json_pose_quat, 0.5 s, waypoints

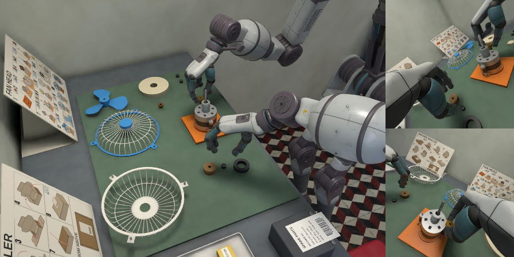R 550 -172 116, 3 16 -99, 100 6 4, 6, tips 22 41 153, 24 77 154, 9 56 78. L 582 84 103, 17 -12 -98, -82 53 -21, 44, tips 21 -26 153, 34 -90 154, 9 -90 154. Base. Camera 943 701 844, -28 -68 -68, -92 40 -2
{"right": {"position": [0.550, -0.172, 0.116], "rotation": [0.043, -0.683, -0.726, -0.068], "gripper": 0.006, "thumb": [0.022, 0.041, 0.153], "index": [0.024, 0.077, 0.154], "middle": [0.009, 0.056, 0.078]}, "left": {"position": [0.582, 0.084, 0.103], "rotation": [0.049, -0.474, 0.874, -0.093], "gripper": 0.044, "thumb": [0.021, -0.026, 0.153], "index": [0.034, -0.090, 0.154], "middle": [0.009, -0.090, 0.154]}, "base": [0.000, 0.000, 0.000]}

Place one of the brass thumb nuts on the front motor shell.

{"right": {"position": [0.551, -0.172, 0.110], "rotation": [0.044, -0.682, -0.726, -0.070], "gripper": 0.000, "thumb": [0.024, 0.055, 0.149], "index": [0.026, 0.063, 0.150]}, "left": {"rotation": [0.047, -0.474, 0.875, -0.090]}}
